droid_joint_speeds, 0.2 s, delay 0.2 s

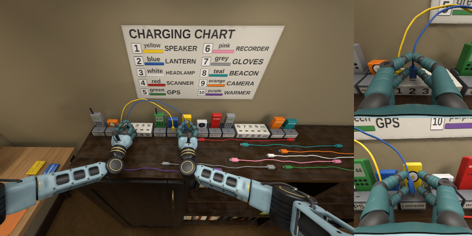R joints 39 19 -78 82 124 66 16, 612 -47 73, 100 -1 3, -1 -100 -1, 18, tips 19 -17 131, 19 16 132, -19 16 131, -19 -17 131. L joints 49 51 -90 94 125 58 37, 619 244 80, 100 0 4, 0 -100 0, 0, tips 19 3 131, 19 -6 132, -19 -13 130, -19 13 130. Torso joints 871. Base. Head 0 43. Camera 137 1 577, 73 0 -68, 0 -100 0

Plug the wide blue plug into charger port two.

[0.00, 0.00, 0.00, 0.00, 0.00, 0.00, 0.00, 0.79, 0.000, 0.000, 0.000, 0.000, 0.000, -0.007, 0.000, 0.000, 0.000, 0.000, 0.000, 0.000, 0.00, 0.00, 0.00, 0.00, 0.00, 0.00, 0.00, 1.00, 0.000, 0.000, 0.000, 0.000, 0.000, 0.000, 0.000, 0.000, 0.000, 0.000, 0.000, 0.000, 0.000, 0.000, 0.000, 0.00, 0.00, 0.00]
